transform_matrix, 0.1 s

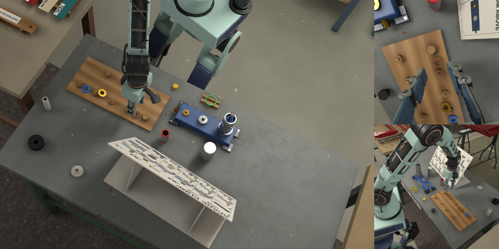R 458 112 93, -1 0 -100, 97 24 -2, 45. Base. Camera 978 559 1495, -38 -18 -91, -64 75 12
matrix: -0.238 0.971 -0.015 0.458 0.971 0.238 -0.005 0.112 -0.001 -0.015 -1.000 0.093; gripper: 0.045
base: 0.000 0.000 0.000

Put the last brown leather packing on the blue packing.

matrix: -0.214 0.977 -0.007 0.461 0.977 0.214 -0.008 0.106 -0.006 -0.009 -1.000 0.072
